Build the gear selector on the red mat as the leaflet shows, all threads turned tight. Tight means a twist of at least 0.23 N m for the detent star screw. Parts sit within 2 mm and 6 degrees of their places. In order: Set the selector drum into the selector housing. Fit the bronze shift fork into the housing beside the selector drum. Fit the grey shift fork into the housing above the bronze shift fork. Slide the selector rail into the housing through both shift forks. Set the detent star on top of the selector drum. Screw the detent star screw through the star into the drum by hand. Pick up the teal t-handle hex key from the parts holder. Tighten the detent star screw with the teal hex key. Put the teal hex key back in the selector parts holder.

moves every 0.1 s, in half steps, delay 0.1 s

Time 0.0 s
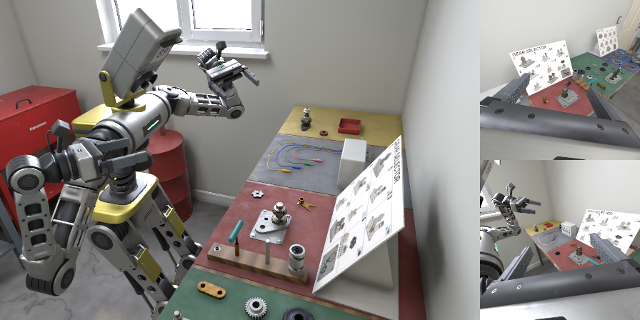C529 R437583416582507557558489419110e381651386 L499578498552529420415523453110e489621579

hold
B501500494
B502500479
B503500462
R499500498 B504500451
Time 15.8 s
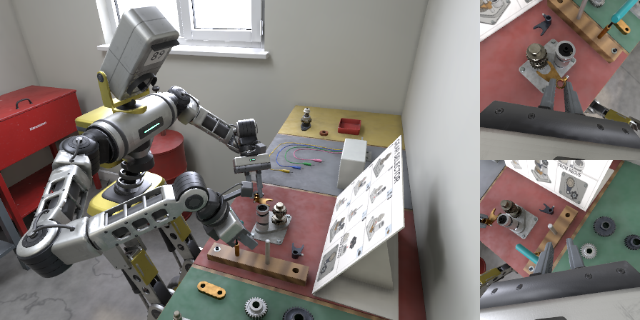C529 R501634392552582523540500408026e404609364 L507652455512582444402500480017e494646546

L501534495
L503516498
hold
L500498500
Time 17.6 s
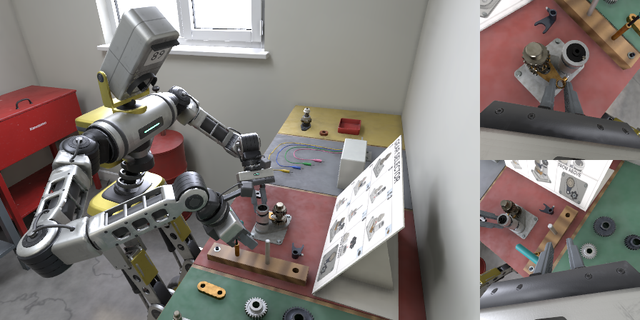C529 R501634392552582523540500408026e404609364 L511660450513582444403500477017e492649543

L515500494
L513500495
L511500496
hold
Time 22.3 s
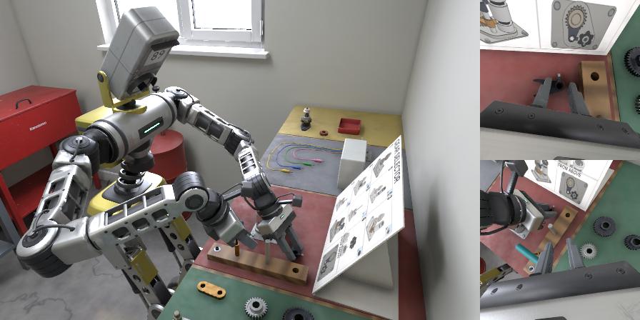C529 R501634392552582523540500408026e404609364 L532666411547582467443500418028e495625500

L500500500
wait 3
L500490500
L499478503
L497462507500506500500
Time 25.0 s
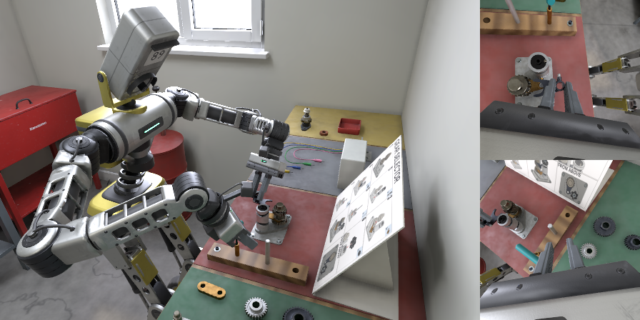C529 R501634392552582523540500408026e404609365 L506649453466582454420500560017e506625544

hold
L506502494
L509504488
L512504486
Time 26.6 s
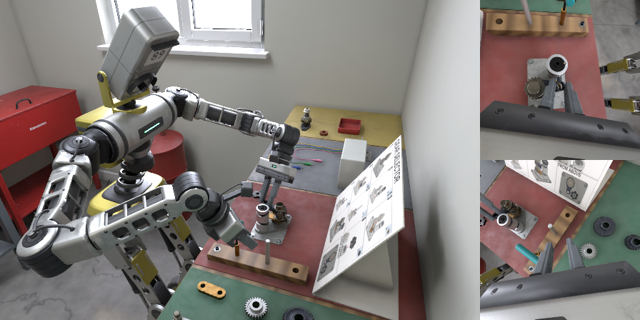C529 R501634392552582523540500408026e404609364 L514651448466582454420500560017e507624538

hold
hold
R505504509 L500500500500500500510
R510508517 L500500500500500500507
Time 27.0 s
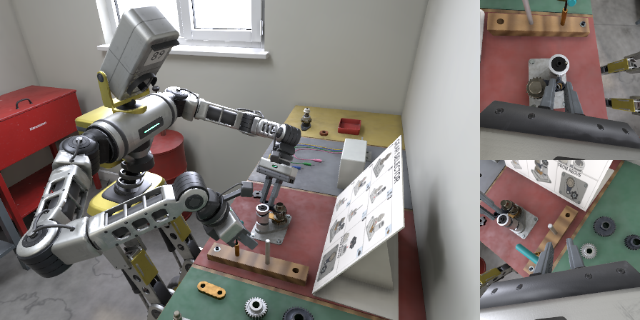C529 R501634392552582523540500408026e404609364 L514651448466582454420500560022e507624538

R518514531
R524518540 L503498501
R520520534 L505492504
R516516519 L506484510
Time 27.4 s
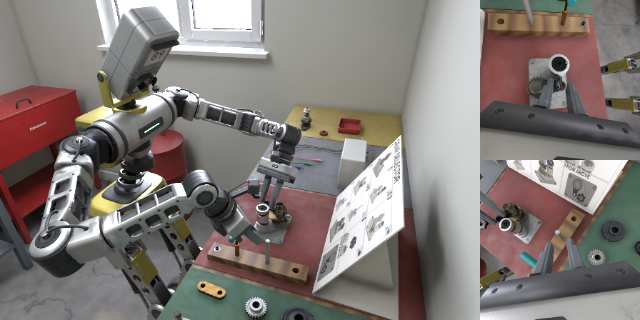C529 R505637399552582523540500408026e409611366 L514651448466582454420500560024e507624538

L511468519
R501502502 L517456529500494500522
L521456543500478500500
L521462555500462500500
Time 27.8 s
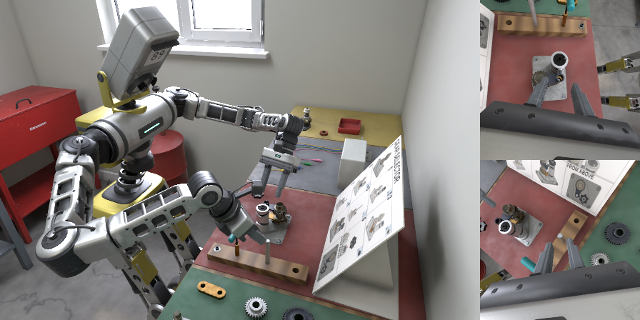C529 R507639400552582523540500408026e411612366 L517643453468582453418500557046e508621541

R500500500 L520470565500446500500
L518478569502436499500e481498588
L517486571503432501500
L518490573501432502500
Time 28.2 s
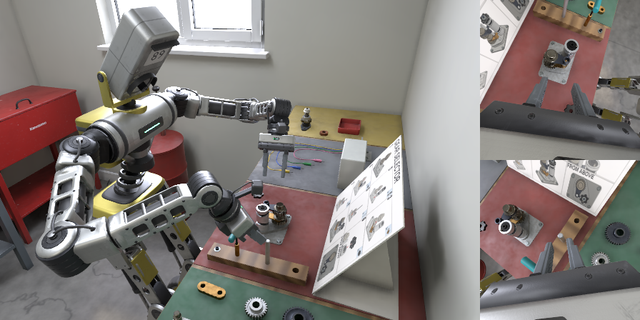C529 R507639400552582523540500408026e411612366 L522637467490583444402501518046e506619558

L517494576501432502500
L517498579503432501500
L516504577503432501500
L517510576501432502500
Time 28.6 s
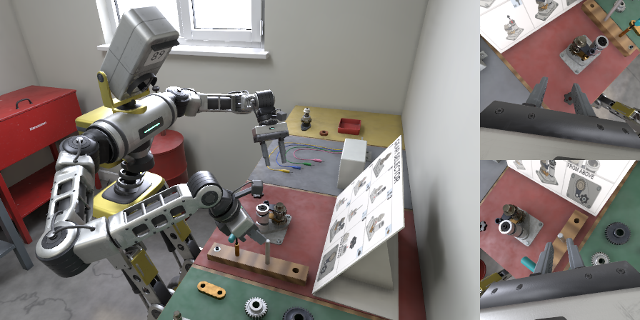C529 R507639400552582523540500408026e411612366 L526636484518583448406500467046e499616576

L519516568501434502500
L520520560501440502500
L519526544501452502500
L518532531501466502500
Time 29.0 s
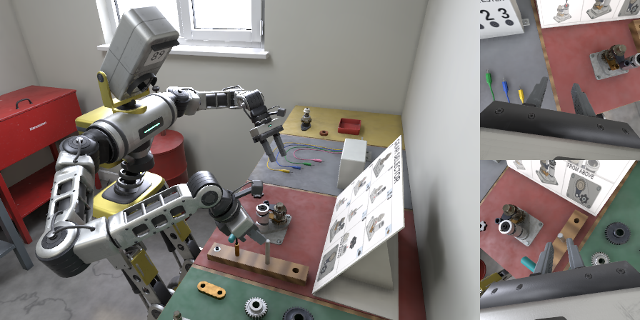C529 R507639400552582523540500408026e411612366 L530640498539584462430500428046e492614586

L515528514501480502500
L512522504
L506512499500498500500
hold
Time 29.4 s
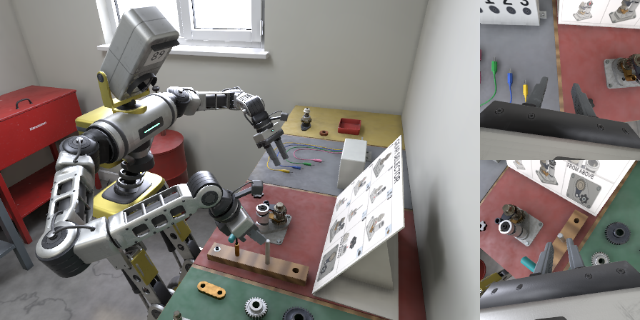C529 R507639400552582523540500408026e411612366 L533645501543584467440500420046e491615586

hold
R504506500
R510514501
R515522505
R518526508
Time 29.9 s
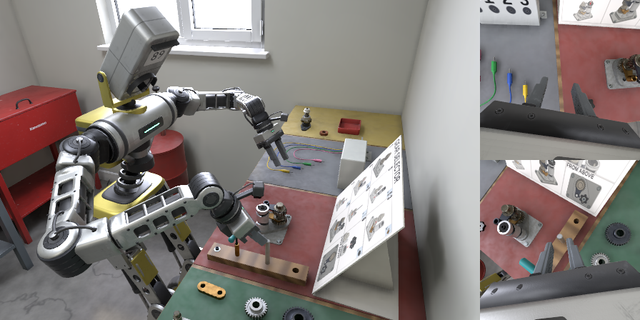C529 R508640400552582523540500408026e412612367 L533645500543584467440499420046e491616586

R518526508
R516524507
R512518504
R508512502
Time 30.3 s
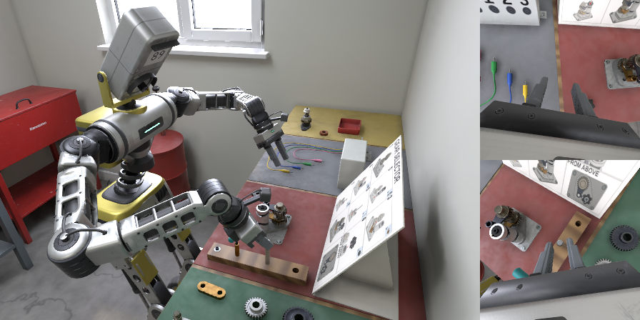C529 R511646402552582523540500408026e415615368 L533645500543584467440499420046e491616586

R504506502
hold
hold
R500500500500500500474
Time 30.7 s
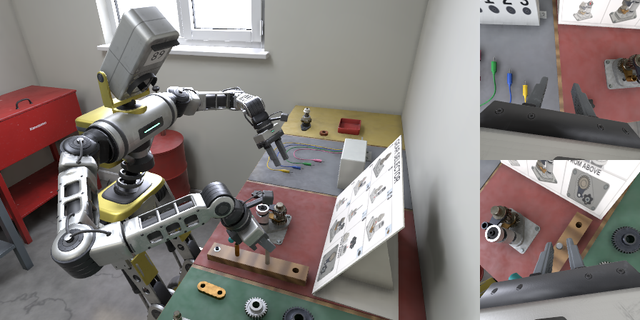C529 R513647402552582523540500408026e416615369 L533645500543584467440499420046e491616586

hold
hold
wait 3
R500490500
R500476500
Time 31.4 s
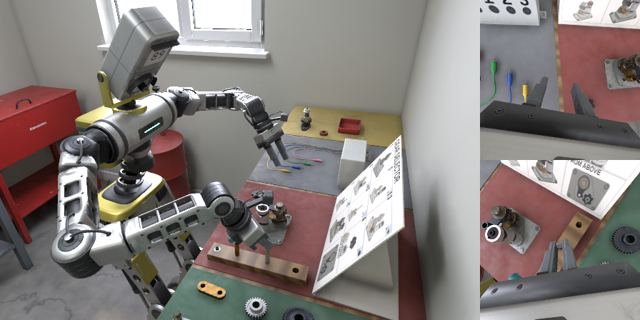C529 R513647402552582523540500408011e416615369 L533645500543584467440499420046e491616586

R499454503
R500440512500498500500
R502428534500490500500e523464503
R504424561500484500500e537466511
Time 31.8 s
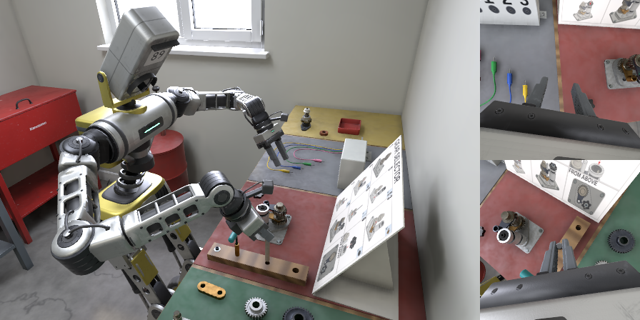C529 R512639403552582523540500408011e418612369 L533645500543584467440500420046e491616586

R506426587500480500500e549472520
R505436606500478500500e559470528
R505448614500476500500e563472535
R506460615500476500500
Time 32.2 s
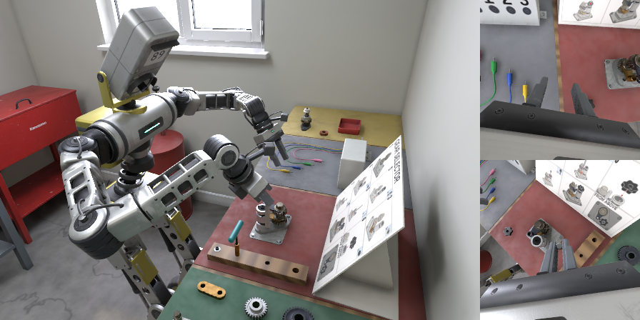C529 R514623421548582530553500415011e428605373 L533646500543584467440500420046e491616586

R506480608502478499500
R503498596502480499500
R502520566502486499500
R502536538500492500500
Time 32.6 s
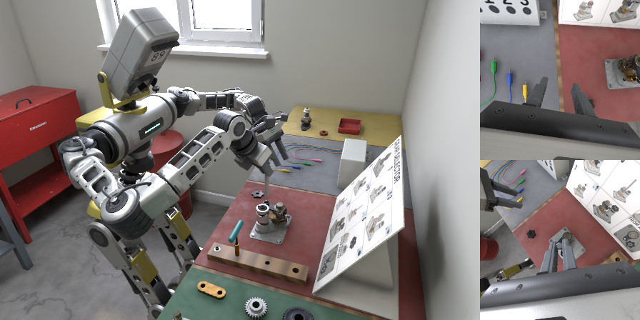C529 R515619444543582538566500425011e440602381 L533645500543584467440499420046e491616586

R500538516
R500528504
R499514498
R499504498
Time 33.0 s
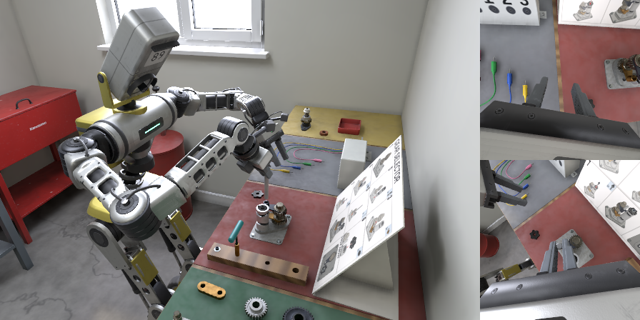C529 R515626449541582539569500427011e442605383 L533645500543584467440499420046e491616586

hold
hold
R501506497
R501512497
R501514497
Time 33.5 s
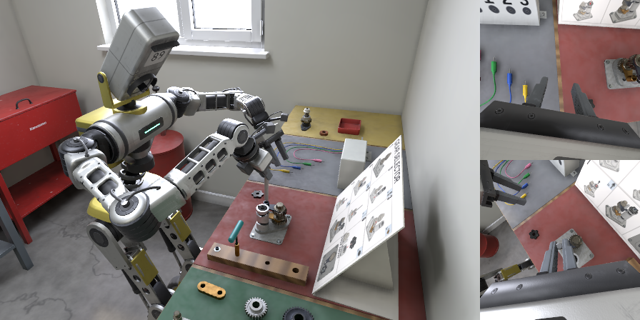C529 R515627449541582539569500427011e441606383 L533645500543584467440499420046e491616586

R500514500
R500520500
R502530499
R502532499
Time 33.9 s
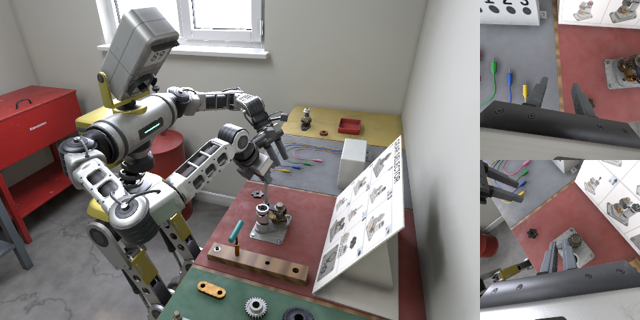C529 R515630449541582539569500427011e441608382 L533645500543584467440499420046e491616586

R500532500
R500524500
R500518500
R500520500
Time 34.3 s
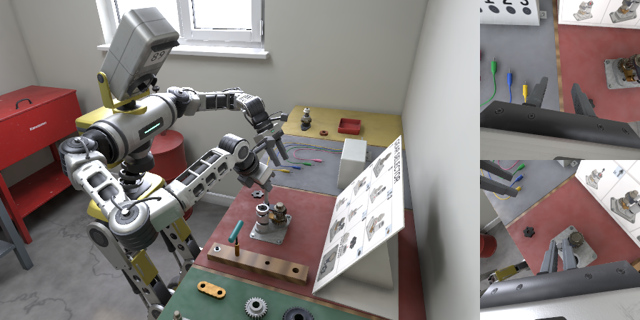C529 R515637449541582539569500427010e440611382 L533645500543584467440499420046e491616586

R500530500
R500530500
R501526497500502500500
R502518499500510500500
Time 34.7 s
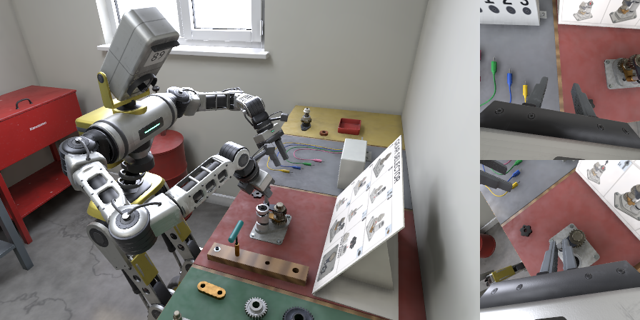C529 R515643449541582539569500427010e439614382 L533645500543584467440499420046e491616586

R502512499500518500500
R502508499500522500500
R501508497500524500500
R501512497500524500500
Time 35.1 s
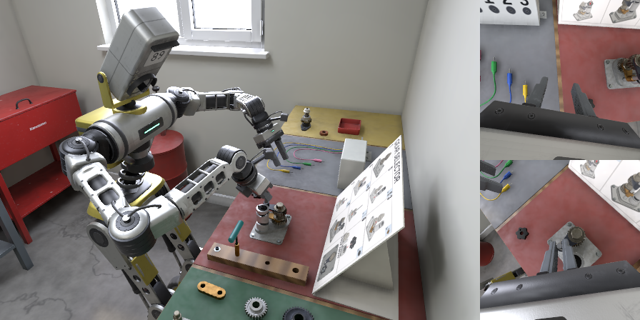C529 R515645449546582535560500420010e438615382 L533645500543584467440500420046e491616586

R501510497500522500500
R501508497498522501500
R502508499498522501500
R502508499499514503500
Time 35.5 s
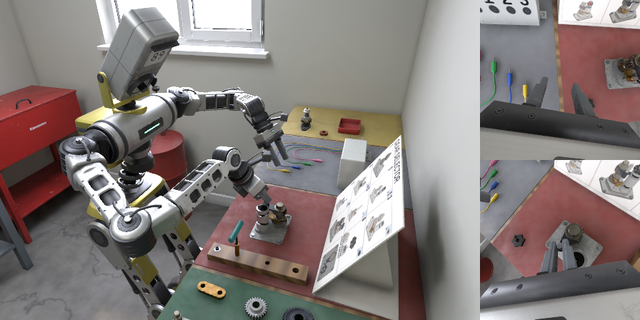C529 R515647449551582526546500411011e439616382 L533645500543584467440499420046e491616586

hold
hold
R500502500500500500500
R500502500500500500510
R500500500500500500507
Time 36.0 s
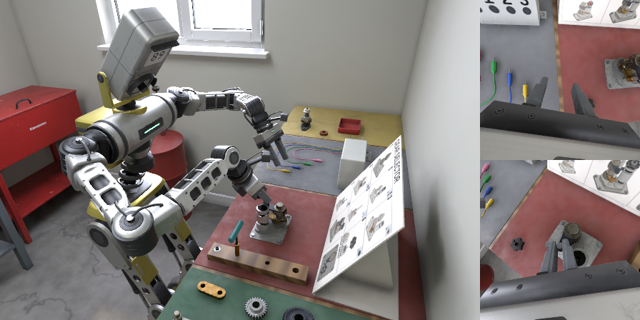C529 R515647449553582523540500408011e439616383 L533645500543584467440499420046e491616586

hold
hold
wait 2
R498498501
R495492499
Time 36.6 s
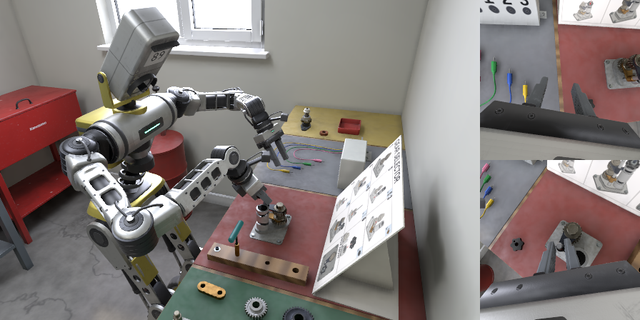C529 R515647449553582523540500408018e439617383 L533645500543584467440499420046e491616586

R488482496
R479468492
R471460494500502500536
R469468511500508500500
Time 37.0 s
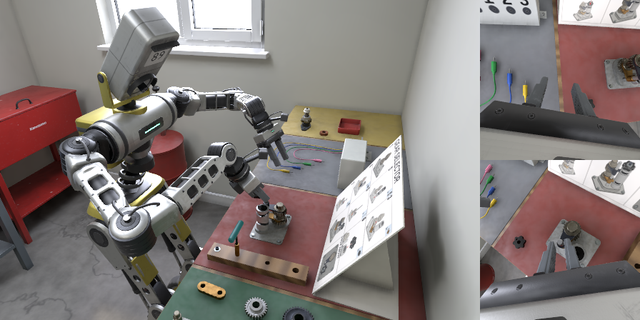C529 R513643448553582523540500408018e438615381 L533645500543584467440499420046e491616586

R471484534500514500500
R475506559498522501500
R477526579499530503500
R485544593500536500500
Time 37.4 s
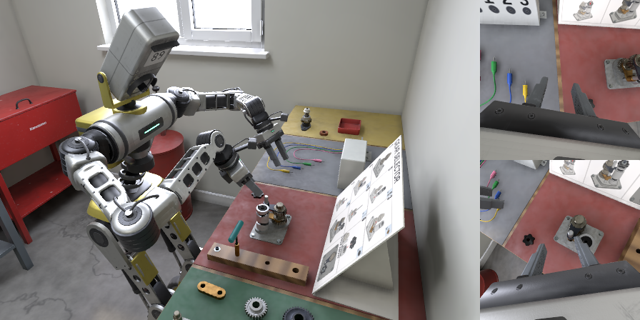C529 R506640454555582517530500405054e442613384 L533645500543584467440500420046e491616586

R490556597500538500500
R497562593500536500500
R504564581500534500500
R511560561500528500500
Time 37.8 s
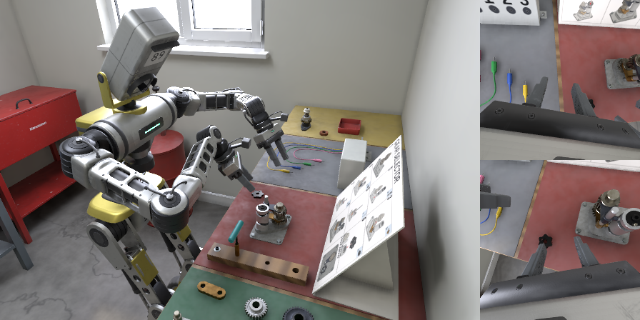C529 R504651475557582502504500400054e455619405 L533645500543584467440500420046e491616586

R516554542502518499500
R515540521502510499500
R512526509
R507512503
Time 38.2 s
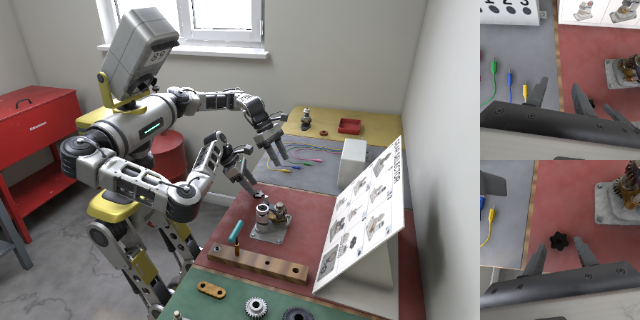C529 R507662484557582493488500401054e459624419 L533645500543584467440500420046e491616586

R502504499
hold
hold
R504508500
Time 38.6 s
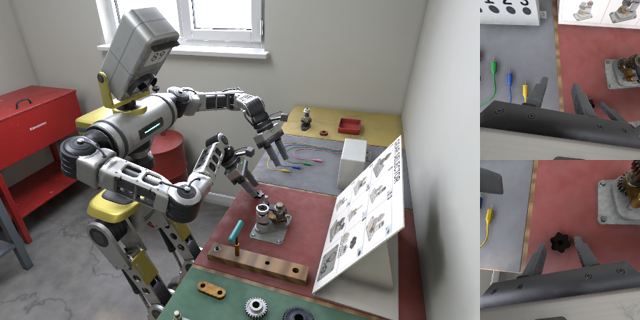C529 R508664485557582493488500401054e459625419 L533645500543584467440499420046e491616586

R512516500
R513518499
R511516498
hold
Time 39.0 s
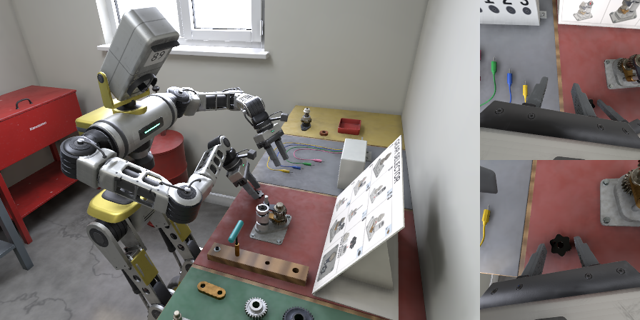C529 R510667485557582493488500401054e458626419 L533645500543584467440499420046e491616586

hold
hold
R500500500501500502460
R500500500501500502460
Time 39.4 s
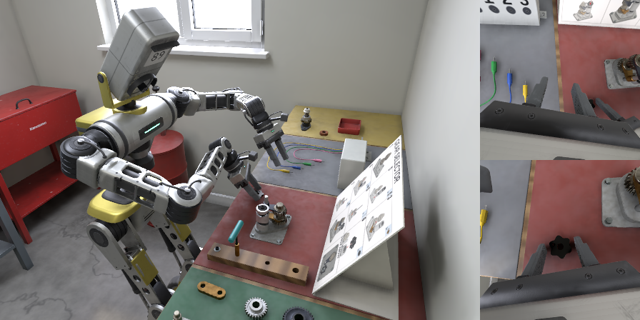C529 R511668485557582493488500401054e458626419 L533645500543584467440499420046e491616586

R500500500500500500460
R500500500500500500490
R500500500500500500490
R500500500500500500490
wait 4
R500492500
R502480499
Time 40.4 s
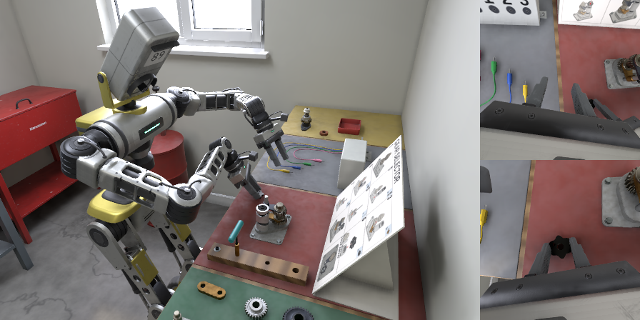C529 R511668485557582494488500401037e458626419 L533645500543584467440499420046e491616586

R502460492500494500500
R502446485500484500500
R505440469500470500500
R507440456500456500500
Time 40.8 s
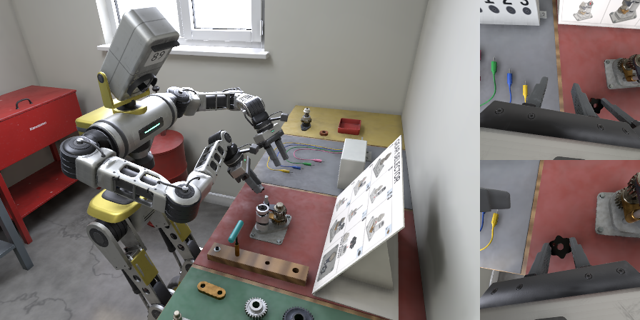C529 R511658482557582498497500400037e459623416 L533645500543584467440499420046e491616586

R508442444500442500500
R506444436500434500500
R506448429500430500500
R506454424500428500500
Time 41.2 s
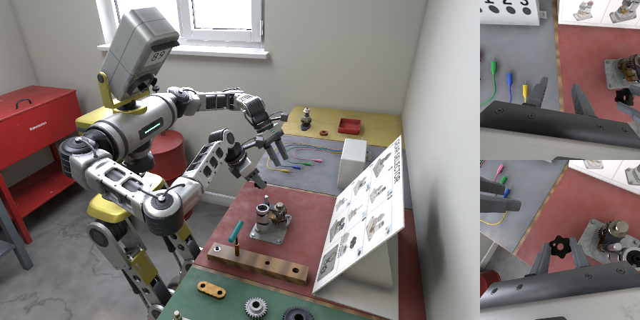C529 R512646469552582523540500408037e452615397 L533645500543584467440499420046e491616586

R507460421500430500500
R504462421500430500500
R503468419500428500500
R502474417500428500500
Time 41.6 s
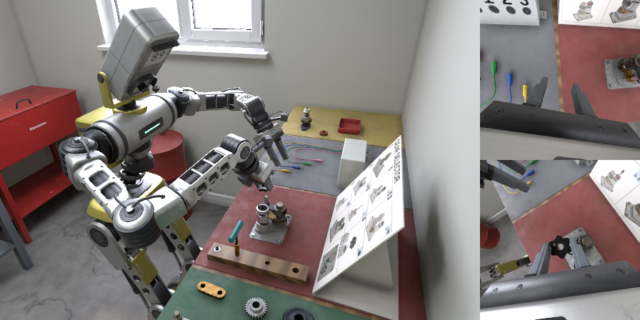C529 R513637452533582546580501440037e441611383 L533645500543584467440499420046e491616586

R500480421500430500500
R498486427500432500500
R497496437502438499500
R499508447499446498500
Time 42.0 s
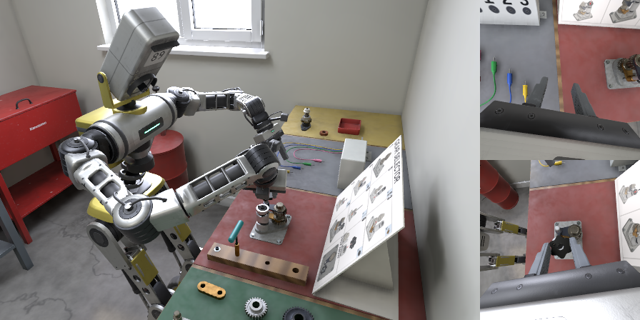C529 R513633435506582557599501487037e442609384 L533645500543584467440500420046e491616586

R497524467499460498500
R496532489499474498500
R497530502500486500500
R498522508498494501500
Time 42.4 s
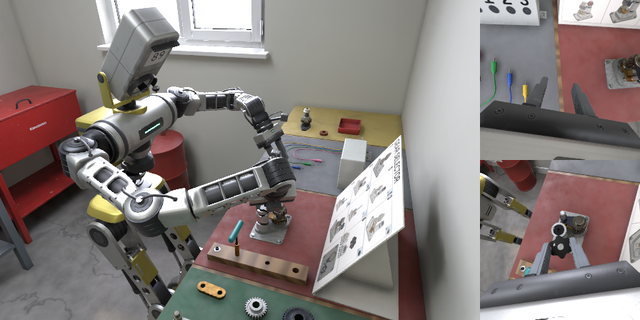C529 R513638429492582557599500513037e447608388 L533645500543584467440500420046e491616586

R500512507
R499504503
hold
R500500500
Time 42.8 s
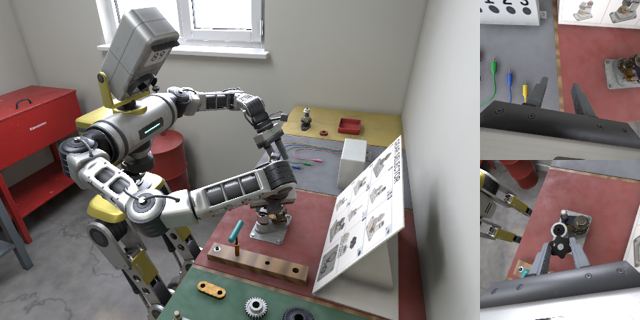C529 R512640430491582557599501515037e447609389 L533645500543584467440499420046e491616586

R501500502
R498502508
R497504518
R495508531
R495510543
